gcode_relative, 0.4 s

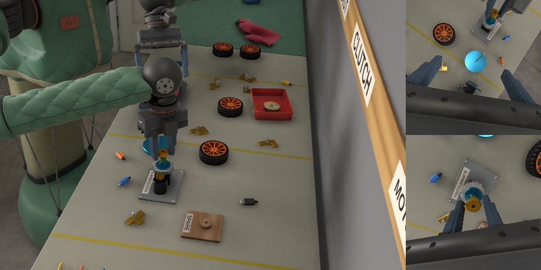R 797 -283 940, 0 0 -100, 35 94 0, 34. L 660 -131 1044, 45 -32 -83, -58 -81 0, 110. Camera 1422 -959 1646, -49 65 -58, 78 62 4

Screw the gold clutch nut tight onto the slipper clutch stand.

T1 G91 G1 X0.7 Y-0.2 Z-0.3 A0.2 B0.2 C47.1 S34.4
T2 G91 G1 X0.0 Y-0.2 Z0.0
